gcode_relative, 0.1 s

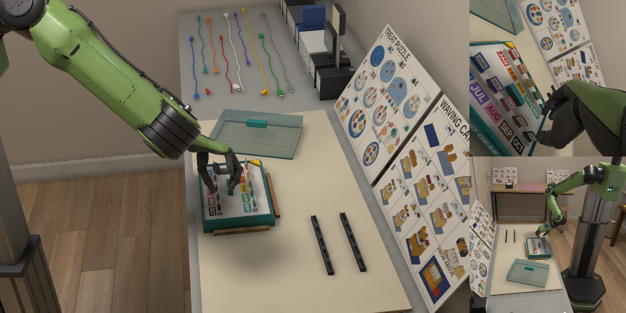R 169 -487 921, -44 -20 -88, 30 -95 7, 28, tips 14 26 125, 24 69 125, 6 68 125, -10 40 66. Base. Camera -1006 -649 1789, 83 9 -55, 7 -100 -5

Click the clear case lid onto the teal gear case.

G91 G1 X12.3 Y-4.2 Z4.3 A-0.1 B-2.1 C3.5 S28.4
